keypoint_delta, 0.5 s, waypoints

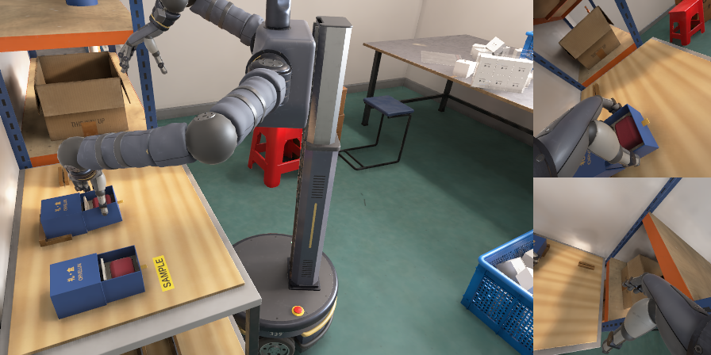R -349 363 1140, 0 100 0, -100 0 1, 96, tips 15 -12 123, 21 106 124, 4 106 125, -13 107 122, -28 104 102. L -402 604 813, 5 100 3, 43 0 -90, 80, tips 15 1 125, 23 -94 126, 7 -94 125, -10 -43 56, -22 -42 51. Base. Camera 676, 2 54 84, 100 -4 0

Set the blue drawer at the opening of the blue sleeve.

R500500500 L494505497477501505489501479t500488501i500505501m500507500r500500500l500500500 B500500500
